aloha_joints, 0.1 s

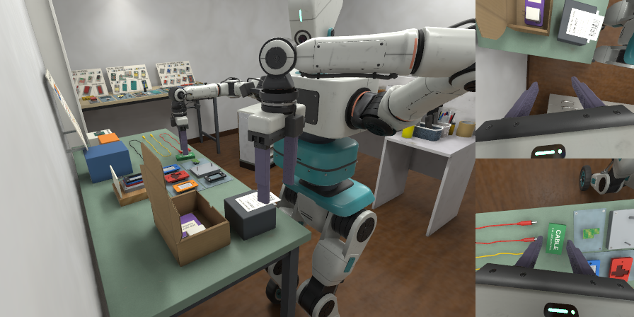R joints 123 102 -121 107 -96 93 -160, 314 -532 42, 0 0 -100, 24 97 0, 60. L joints 138 48 -119 108 -59 89 -22, 407 235 226, 0 0 -100, -96 -28 0, 84. Torso joints 347. Base. Camera 740 620 519, -48 -78 -41, -84 54 -4
[2.402, 0.836, -2.083, 1.883, -1.032, 1.558, -0.382, 0.65, 2.145, 1.786, -2.111, 1.873, -1.671, 1.625, -2.785, 0.47, 0.347, 0.000, 0.000, 0.000]

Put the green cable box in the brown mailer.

[2.402, 0.836, -2.083, 1.883, -1.032, 1.558, -0.382, 0.65, 2.115, 1.779, -2.142, 1.876, -1.680, 1.568, -2.779, 0.47, 0.347, 0.000, 0.000, 0.000]
